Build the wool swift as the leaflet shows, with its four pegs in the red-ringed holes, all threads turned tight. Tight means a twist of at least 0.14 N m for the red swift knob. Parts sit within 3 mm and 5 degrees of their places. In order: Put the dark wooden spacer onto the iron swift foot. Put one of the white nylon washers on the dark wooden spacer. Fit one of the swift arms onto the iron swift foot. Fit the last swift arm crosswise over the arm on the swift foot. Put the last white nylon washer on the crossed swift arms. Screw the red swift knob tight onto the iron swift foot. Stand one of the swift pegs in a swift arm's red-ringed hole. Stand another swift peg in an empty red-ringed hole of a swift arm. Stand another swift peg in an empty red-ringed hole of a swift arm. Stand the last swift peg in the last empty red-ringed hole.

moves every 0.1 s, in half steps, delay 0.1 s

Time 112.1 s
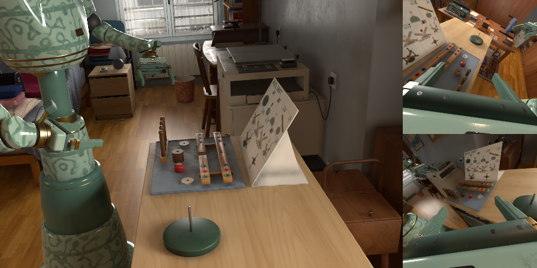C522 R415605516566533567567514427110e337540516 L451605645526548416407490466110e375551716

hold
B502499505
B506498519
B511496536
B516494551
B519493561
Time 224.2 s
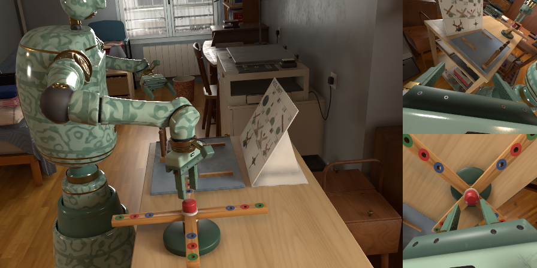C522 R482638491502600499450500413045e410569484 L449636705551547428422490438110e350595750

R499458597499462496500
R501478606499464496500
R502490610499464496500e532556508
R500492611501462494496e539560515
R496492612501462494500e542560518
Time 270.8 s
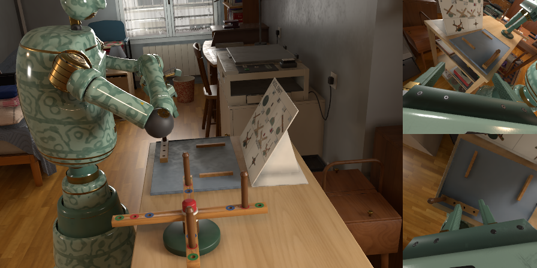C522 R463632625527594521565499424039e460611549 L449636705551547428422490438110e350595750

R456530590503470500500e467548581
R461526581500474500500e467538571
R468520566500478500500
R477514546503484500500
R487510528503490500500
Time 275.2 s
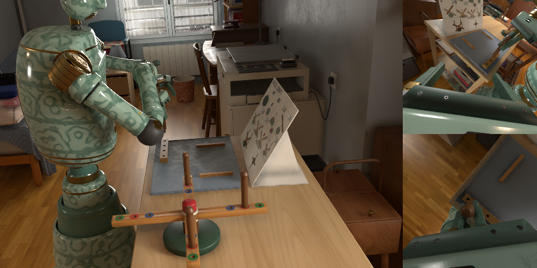C522 R453642645521594528580500440016e449626569 L449636705551547428422490438110e350595750

R533490393498534501500e516478406
R530492393498534501500e508476403
R530494393498536501500e502474402
R532494391497536500500e492474402
R532492391497534500500e484472401
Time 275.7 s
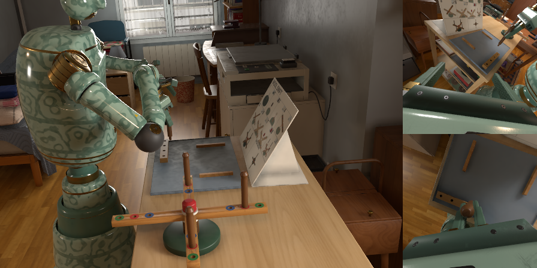C522 R462639614529594519554500416016e451619539 L449636705551547428422490438110e350595750

R532492391500534500500e474470401
R530494393500536500500e468472406
R530494393498536501500e460470410
R530492393498534501500e454466414
R528492392500534500500e446462418
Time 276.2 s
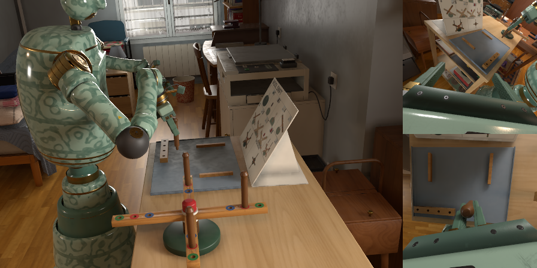C522 R470637588533594510528501404016e444613518 L449636705551547428422490438110e350595750

R522492392499536498500e443458420
R516492391497536500500e440450423
R509492391498536501500e436440428
R499492392500536500500e429426431
R491492391500538500500
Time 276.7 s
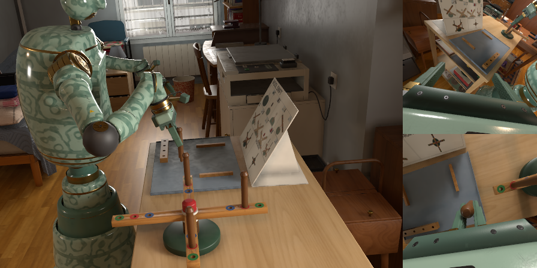C522 R474635559534594499495501400016e428600497 L449636705551547428422490438110e350595750

R481492391500538500500
R475492393498536501500
R469490398498536501500
R461488398500536500500e435324508
R453488400500536500500
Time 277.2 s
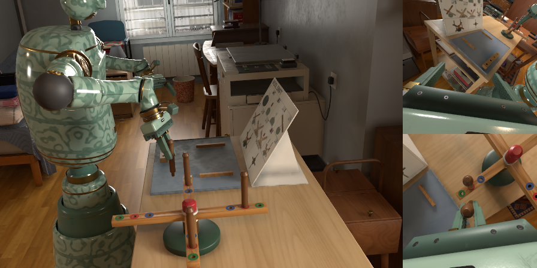C522 R467633527532594486459500409016e405553485 L449636705551547428422490438110e350595750

R448490401500536500500
R444492402500534500500
R443492405501534502500e432438530
R443492407501534502500
R447494409498534501500
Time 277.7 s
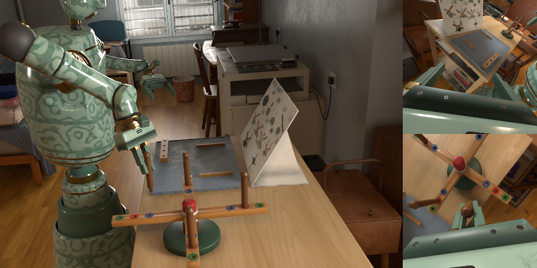C522 R453630504527594478435501424016e390534492 L449636705551547428422490438110e350595750

R454506422498528501500
R465520441498522501500
R480526468498512501500
R493524488500504500500
R499514498
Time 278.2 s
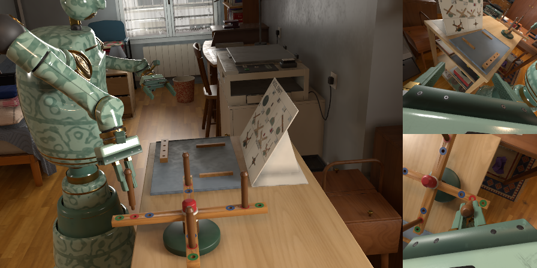C522 R444634488522594473421500439016e383530495 L449636705551547428422490438110e350595750

hold
hold
hold
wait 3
R502500493
R506500488e499506496
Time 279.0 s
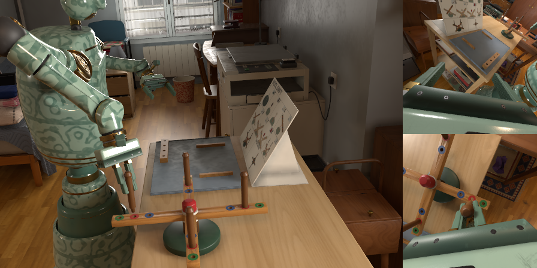C522 R444635488522594473421501438016e383531494 L449636705551547428422490438110e350595750

R506500488
R503502490500502500500
R501508494
R500512497
R497510500
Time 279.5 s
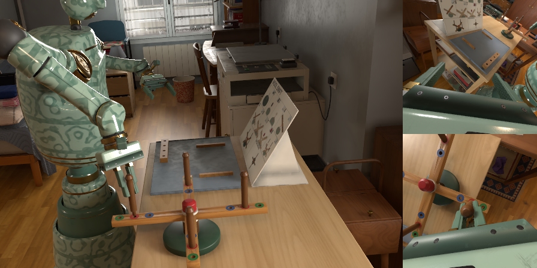C522 R445637486521594473421501439016e384533493 L449636705551547428422490438110e350595750

R497506500
R500502500
R506500501
R501500502
R497502500500500500500
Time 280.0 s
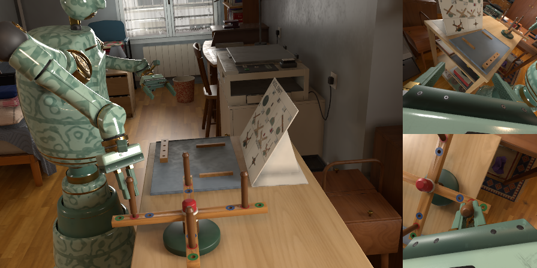C522 R445638486521594473421500439016e385534492 L449636705551547428422490438110e350595750

R500502500
R504500499
R500500500
R497502500
R498502501
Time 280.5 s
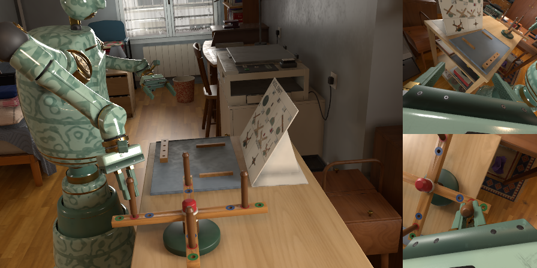C522 R445638486521594473421500439016e385534492 L449636705551547428422490438110e350595750

R503502500
hold
R500502500
hold
R500502500
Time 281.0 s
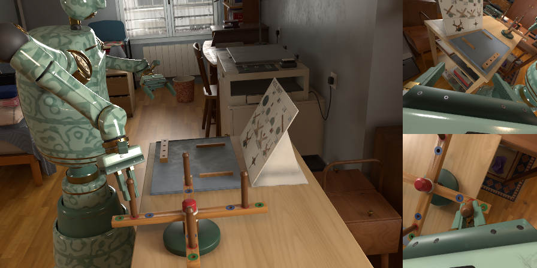C522 R445639486521594473421500439016e385535492 L449636705551547428422490438110e350595750

R500504500
R500504500
R500502500
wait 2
R500502500
R502504499
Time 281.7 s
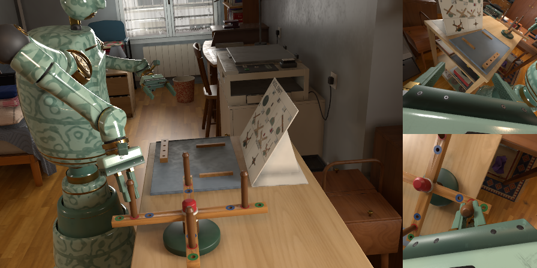C522 R445640486521594473421500439016e386536491 L449636705551547428422490438110e350595750

R502506499
R500506500
hold
hold
hold
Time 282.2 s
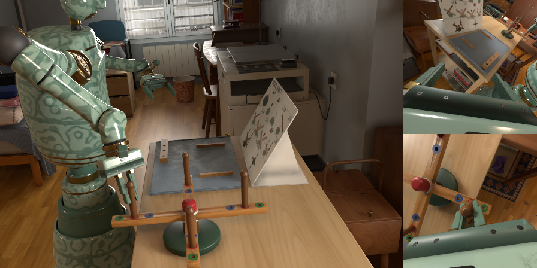C522 R445641486521594473421500439016e386536491 L449636705551547428422490438110e350595750

hold
R500500500500498500540
R500500500500500500540
R500500500500500500540
R500500500500500500510
hold
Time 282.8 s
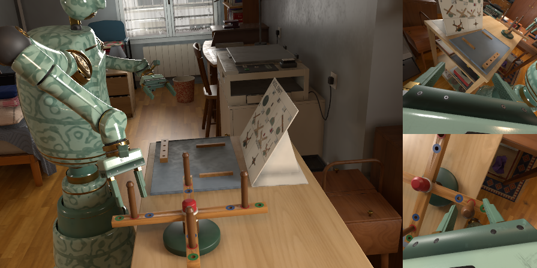C522 R445641486521594473421500439061e386536491 L449636705551547428422490438110e350595750

hold
hold
hold
R500482500
R500460500
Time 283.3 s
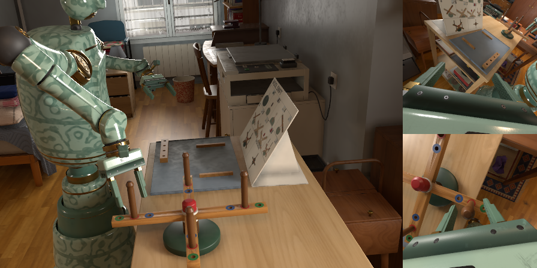C522 R445641486521594473421500439060e386536491 L449636705551547428422490438110e350595750

R500432500e473452531
R503410500500500500503e469442542
R526406500e485448537
R550420502500500500504
R568442503
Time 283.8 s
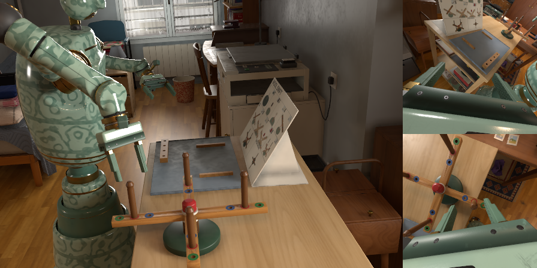C522 R449621486521594473421500439065e381524499 L449636705551547428422490438110e350595750

R571462503
R552478502
R531486501
R513492500
hold
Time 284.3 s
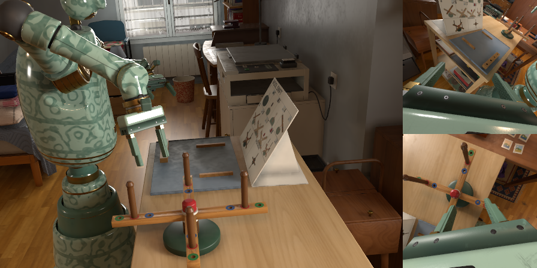C522 R462613487521594473421500439065e389523499 L449636705551547428422490438110e350595750

hold
R500500500
hold
hold
hold
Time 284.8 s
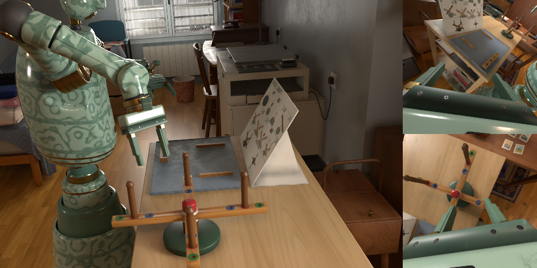C522 R463613487521594473421500439065e390523499 L449636705551547428422490438110e350595750

hold
hold
hold
hold
hold
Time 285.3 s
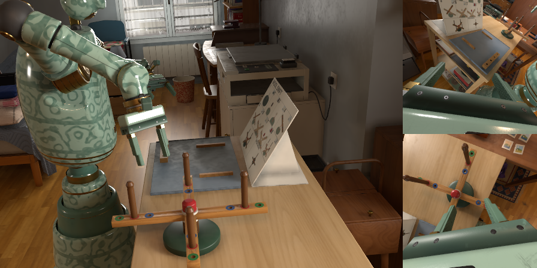C522 R463613487521594473421500439065e390523499 L449636705551547428422490438110e350595750

done
